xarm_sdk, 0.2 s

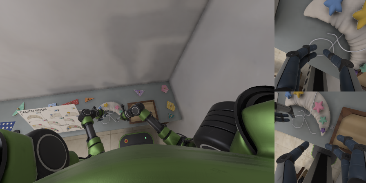R 314 77 160, 20 24 -95, 39 -91 -15, 57, tips 0 -39 145, 12 51 146, -12 20 146. L 359 275 64, 0 0 -100, 49 -87 0, 15, tips 0 16 146, 12 -17 147, -12 -17 146. Base. Head -8 62. Camera 95 -8 993, 46 -7 -88, -14 -99 0
right.set_servo_cartesian([314.1, 76.8, 159.9, -171.1, -15.9, 21.0])
right.set_gripper_position(385)
right.move_thumb(0.0, -38.7, 145.4)
right.move_index(11.5, 51.4, 146.2)
right.move_middle(-11.5, 19.6, 146.5)
left.set_servo_cartesian([359.3, 274.8, 63.8, -179.9, -0.1, 29.6])
left.set_gripper_position(103)
left.move_thumb(0.0, 15.8, 145.7)
left.move_index(11.5, -16.7, 146.6)
left.move_middle(-11.5, -16.6, 146.2)
base.move(0.0, 0.0, 0.0)
head.move(-7.9, 62.0)

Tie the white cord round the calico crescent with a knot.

right.move_thumb(0.0, -38.4, 146.0)
right.move_index(11.5, 51.0, 146.2)
right.move_middle(-11.5, 20.2, 147.0)
left.set_servo_cartesian([360.3, 271.9, 67.8, -180.2, -1.4, 20.9])
left.set_gripper_position(105)
left.move_thumb(0.0, 15.7, 145.8)
left.move_index(11.5, -16.8, 146.6)
left.move_middle(-11.5, -16.4, 146.3)
